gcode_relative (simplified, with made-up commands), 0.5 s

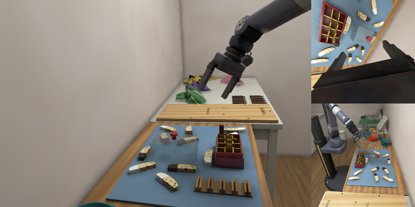R 480 -218 262, 48 15 -86, 54 72 43, 110. Base. Camera 360 604 463, 37 -89 -27, -93 -36 -8

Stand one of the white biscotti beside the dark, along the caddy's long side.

G91 G1 X10.7 Y16.7 Z-113.5 A-14.4 B20.8 C30.9 S109.6
